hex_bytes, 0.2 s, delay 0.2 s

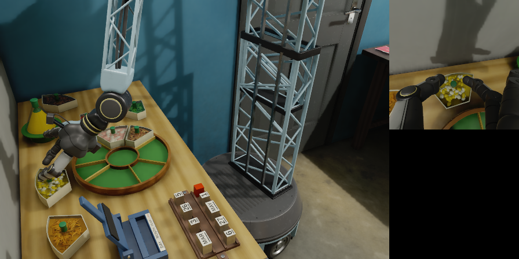R -415 615 723, -74 65 -14, -19 0 98, 40, tips 0 -33 175, 30 122 159, 0 30 178, -30 125 157. Camera 1525, 0 56 83, 100 0 0

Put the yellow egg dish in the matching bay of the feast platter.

7A07FD848800800800CAB8008328018008008008007DA800800800800
